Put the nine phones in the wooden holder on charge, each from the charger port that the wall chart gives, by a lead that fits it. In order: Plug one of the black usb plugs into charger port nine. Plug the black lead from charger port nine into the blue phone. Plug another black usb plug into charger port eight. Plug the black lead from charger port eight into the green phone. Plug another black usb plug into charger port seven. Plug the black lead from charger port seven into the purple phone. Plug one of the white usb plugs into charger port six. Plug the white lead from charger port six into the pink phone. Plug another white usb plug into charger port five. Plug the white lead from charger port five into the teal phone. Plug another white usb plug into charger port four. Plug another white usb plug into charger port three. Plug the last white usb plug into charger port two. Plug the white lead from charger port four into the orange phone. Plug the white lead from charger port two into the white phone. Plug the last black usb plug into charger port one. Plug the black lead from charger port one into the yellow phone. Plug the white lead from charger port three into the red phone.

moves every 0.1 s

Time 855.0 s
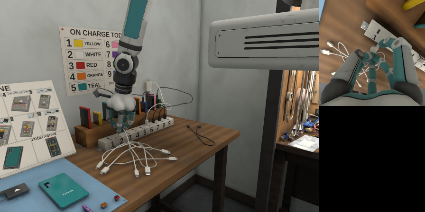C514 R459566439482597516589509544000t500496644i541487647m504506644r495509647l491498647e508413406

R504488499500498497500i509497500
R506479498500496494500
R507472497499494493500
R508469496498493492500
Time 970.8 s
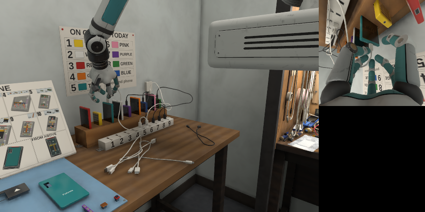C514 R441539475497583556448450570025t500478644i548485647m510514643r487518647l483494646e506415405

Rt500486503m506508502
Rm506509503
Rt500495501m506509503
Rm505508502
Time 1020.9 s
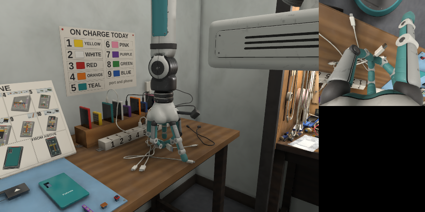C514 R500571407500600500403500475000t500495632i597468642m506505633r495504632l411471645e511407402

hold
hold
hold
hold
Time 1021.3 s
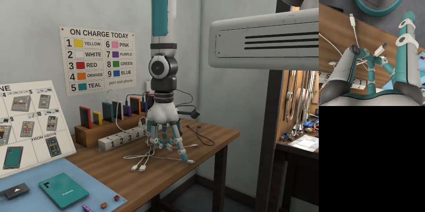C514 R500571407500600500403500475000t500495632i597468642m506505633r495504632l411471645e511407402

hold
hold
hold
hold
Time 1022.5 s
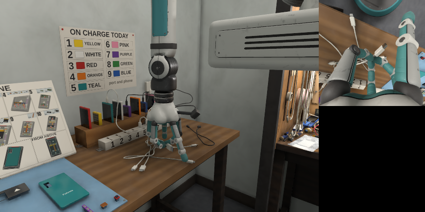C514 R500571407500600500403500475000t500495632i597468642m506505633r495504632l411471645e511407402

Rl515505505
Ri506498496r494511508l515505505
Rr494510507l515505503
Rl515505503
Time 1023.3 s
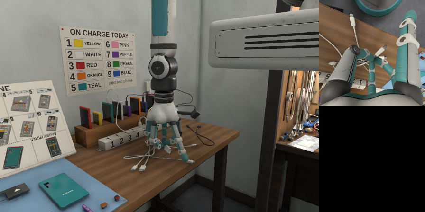C514 R500571407500600500403500475007t500495632i598468641m505509635r488516641l444482653e511407402

Rr498503504l511503501
Rr498503503l510503501
Ri501499499r498503503l510503500
Rr504495501l511504500
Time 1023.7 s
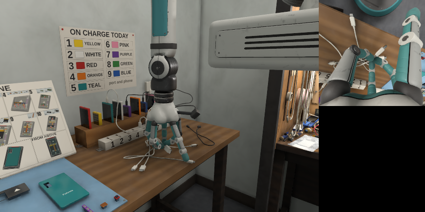C514 R500571407500600500403500475010t500495632i602467639m505509635r486520645l456485654e511407402

Ri498500501l511504499
Ri497501502r504495501l511504499
Ri496502502r504494500l511503499
Ri496502502r504494500l510503499
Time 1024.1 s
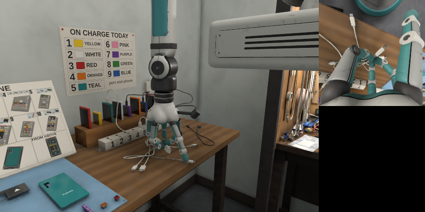C514 R500571407500600500403500475006t500495632i599468641m505509635r490515647l468490653e511407402

Ri496501502l510503498
Ri495502502r504495500l511504497
Ri494502503r502497500l511504497
Rl510503497
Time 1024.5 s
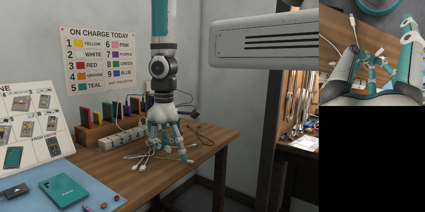C514 R500571407500600500403500475002t500496631i593470643m505509635r493510647l480494651e511407402

Ri494502502l510503497
Rl509503497
Ri496501501
Ri495501501
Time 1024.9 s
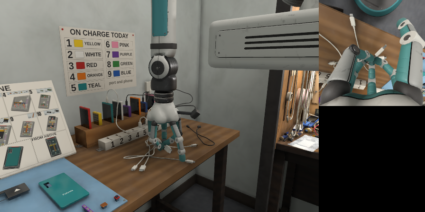C514 R500571407500600500403500475001t500496631i587472645m504509635r493510647l490496648e511407402

Ri495501501
Ri495502501
Ri496502501
Rt500504500i496502500m503505503
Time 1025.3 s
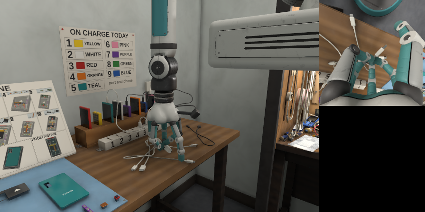C514 R500571407500600500403500475001t500497630i581474647m504509635r493510647l491496648e511407402

Rt500507502i485505504m506508504
Rt500508502i485505503
Rt500500506i489503503m508509507
Rt500493509i490503503m502497502
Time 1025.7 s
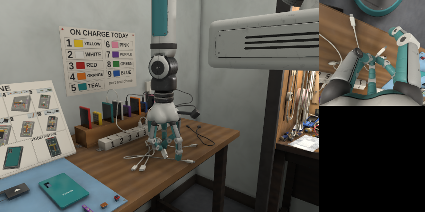C514 R500571407500600500403500475007t500502634i567478650m510517639r493511648l491496647e511407402

Rt500487511i491503502m499493500
Rt500491507i490503502m498493501
Rt500495503i489503502m496495500
Ri490503501m497498502
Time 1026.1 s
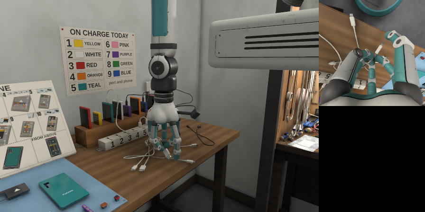C514 R500571407500600500403500475005t500494642i557481652m510512642r494509647l488495649e511407402

Rt500498501i490503501m498500502
Rt500497502i489504501m498501502
Rt500495504i490504500m499502502
Rt500494505i489504500m499501502
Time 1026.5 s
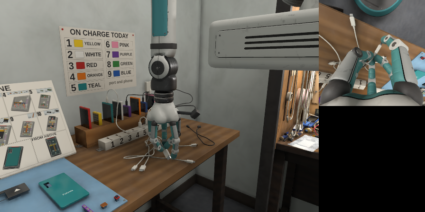C514 R500571407500600500403500475006t500493642i545485653m508513644r493509647l488495649e511407402

Ri489504499m499499502
Ri490503499m499497501
Rt500498501i490503499
Ri490503499
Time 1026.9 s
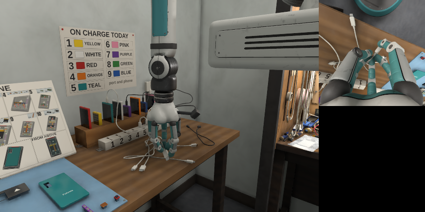C514 R500571407500600500403500475008t500489646i534489652m508512646r493509647l488496649e511407402

Ri493502497
Ri490504498
Ri490504498m500496499
Rm501495499
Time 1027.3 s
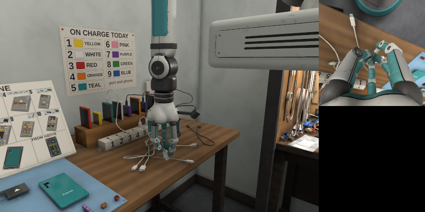C514 R500571407500600500403500475008t500489646i529490652m506512646r493509647l488496649e511407402

Rm503493499
Rm504492498
Rm505491497
Rm506490497
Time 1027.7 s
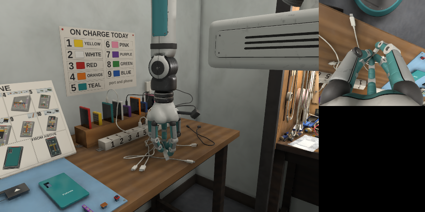C514 R500571407500600500403500475007t500489646i528488653m507510647r493509647l488496649e511407402

hold
hold
hold
hold
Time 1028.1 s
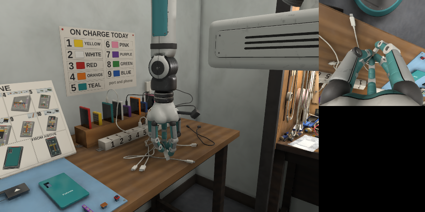C514 R500571407500600500403500475007t500489646i528487653m508510646r493509647l488496649e511407402

hold
Rt500501501i496505498m500500501l501501499
Rt500520488i507501499r508489492l512504493
Ri488507495m492489492l512505493
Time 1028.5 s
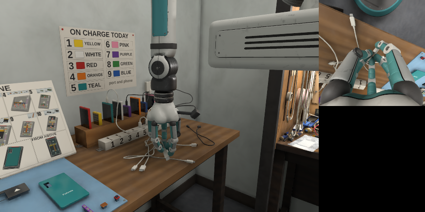C514 R500571407500600500403500475005t500492646i529488652m507511647r494508646l488496648e511407402

Ri486507495r508489492l513504493
Ri486507495r507489491l512502493
Ri487508494
Ri488510494
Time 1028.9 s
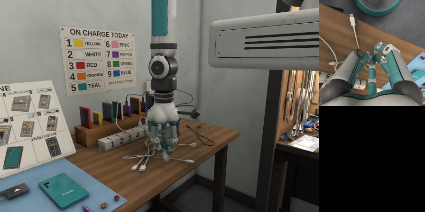C514 R500571407500600500403500475002t500496643i523491650m506512647r496508645l490499647e511407402

Ri488511493
Ri489513493
Ri489514493
Ri489514493
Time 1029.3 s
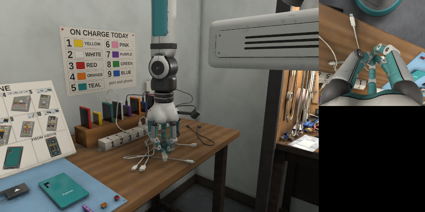C514 R500571407500600500403500475003t500496643i520494649m505514647r496508645l490499647e511407402

hold
hold
hold
hold
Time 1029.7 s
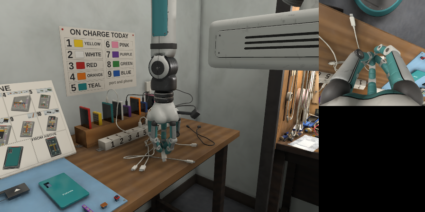C514 R500571407500600500403500475003t500496643i520495649m504515647r496508645l490499647e511407402

hold
Ri507501500
Rl514502492
Ri507501499
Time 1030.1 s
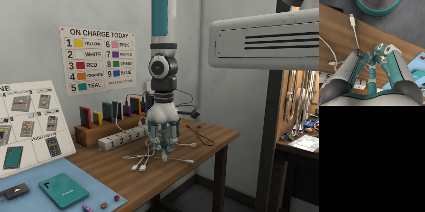C514 R500571407500600500403500475003t500496643i522495649m505514647r496508645l490499647e511407402

Ri507500499
Ri507499499
Ri506497499r507488491
Ri507495500
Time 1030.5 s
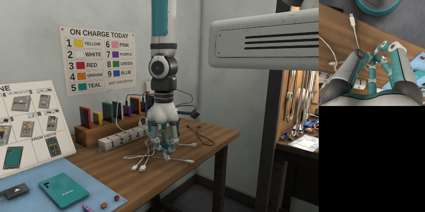C514 R500571407500600500403500475001t500497643i531494647m507511647r496508644l490499647e511407402

Ri510494501
Ri510495501
Ri509496500
Ri508496499
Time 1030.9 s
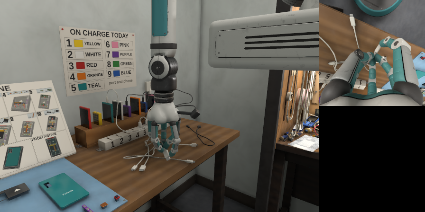C514 R500571407500600500403500475001t500497642i541488648m507511647r496508644l490499647e511407402

Ri507497499
hold
hold
hold
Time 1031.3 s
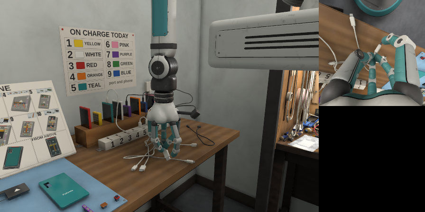C514 R500571407500600500403500475000t500497642i548485647m507511647r496508644l490499647e511407402

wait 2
Rt500498500i492502499m499499498r496502502l501498499
Rt500489504i494502502m500500499
Ri494502502m501500500
Ri494502502
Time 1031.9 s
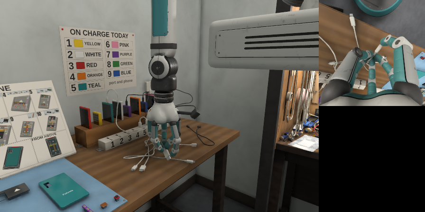C514 R500571407500600500403500475008t500490645i543486648m508511646r493510646l488496648e511407402

Ri494502502
Ri494502502l502501499
Ri494502501
Ri494502501
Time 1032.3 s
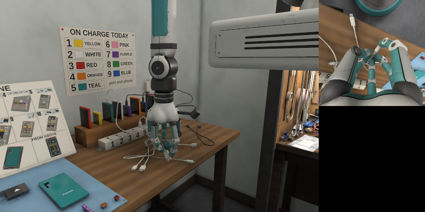C514 R500571407500600500403500475011t500486646i537488651m509511647r493510646l489496648e511407402

Ri494502501
Ri494502501
Ri493502501
Ri492502500
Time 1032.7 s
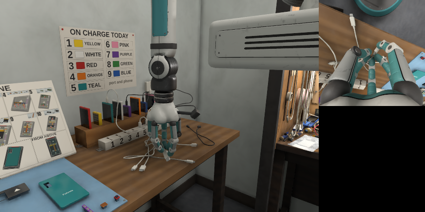C514 R500571407500600500403500475011t500486646i530490652m509511647r493510646l489496648e511407402

Ri491503499
Ri489504497
Ri489504497
Ri489504496
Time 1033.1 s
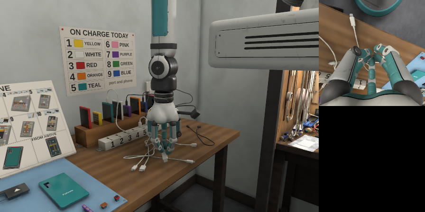C514 R500571407500600500403500475011t500486646i520494650m509511647r492510647l489496647e511407402

Ri489503496
Ri489503495r501499500
Ri489503495
Ri490504495
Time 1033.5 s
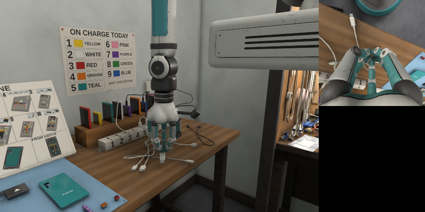C514 R500571407500600500403500475011t500486646i509496646m508511647r492511647l489496647e511407402

Ri496502498
Ri500501500
Ri502499501
hold
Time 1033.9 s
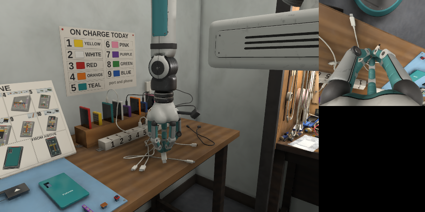C514 R500571407500600500403500475012t500486646i508497646m509512647r492511647l489496647e511407402

hold
hold
hold
hold
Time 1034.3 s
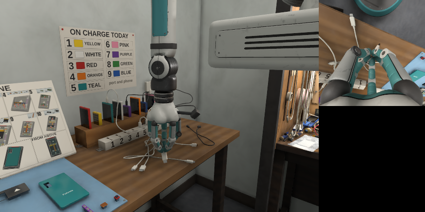C514 R500571407500600500403500475012t500486647i509497647m509512647r492511647l489496647e511407402

hold
hold
hold
hold
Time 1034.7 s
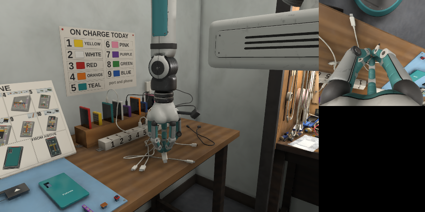C514 R500571407500600500403500475012t500486647i509497647m509512647r492511647l489496647e511407402

hold
hold
hold
hold
hold
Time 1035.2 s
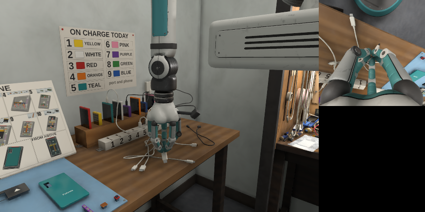C514 R500571407500600500403500475012t500486647i509497647m509512647r492511647l489496647e511407402

hold
hold
hold
hold
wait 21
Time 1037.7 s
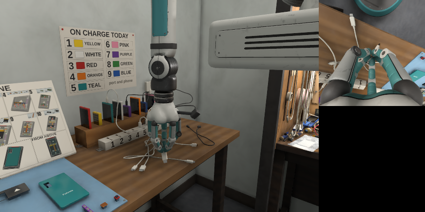C514 R500571407500600500403500475012t500486647i509497647m509512647r492511647l489496647e511407402

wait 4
Rt500508499i493502496m496494499r505493497l507502497
Rt500519490i487504492m492489492r508489492l513505492
Rt500520489m492489492r508489492l513505492
Rt500519488m492489492r508488492
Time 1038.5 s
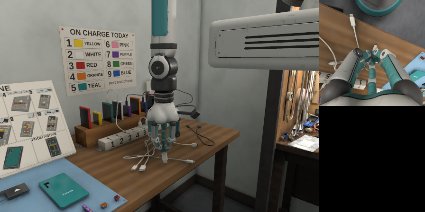C514 R500571407500600500403500475004t500491646i507499645m506509646r494510646l492498646e511407402

Ri489502493m492489492r507488492l511503493
hold
Rm493488492
hold
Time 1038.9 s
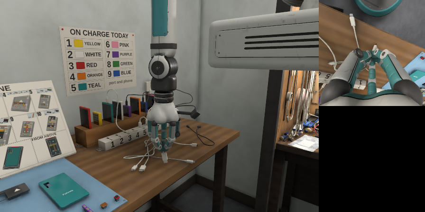C514 R500571407500600500403500475004t500492645i507500645m505510646r494510647l492499646e511407402

hold
Ri506496501l513503492
hold
Rl513503491
Ri506497500m493488492
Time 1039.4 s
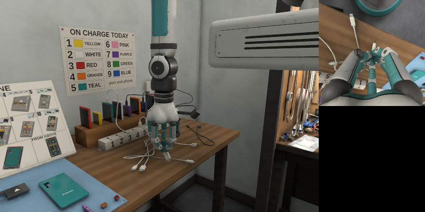C514 R500571407500600500403500475003t500494645i512497646m505509646r494510646l491499646e511407402

Ri506497500
Ri506497500
Ri506496500m492489492
Ri506497500
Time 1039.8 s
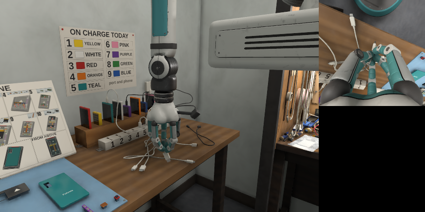C514 R500571407500600500403500475002t500494645i518494645m506506645r494510646l491499646e511407402

Ri506498499m491490492
Ri507499500
Ri508498501
Ri510497502
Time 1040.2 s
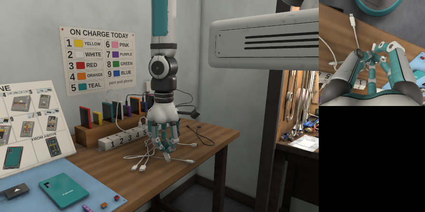C514 R500571407500600500403500475001t500494645i525492645m506506645r494510646l491499646e511407402

Ri510497501
Ri510497501
Ri510497501
Ri510497501
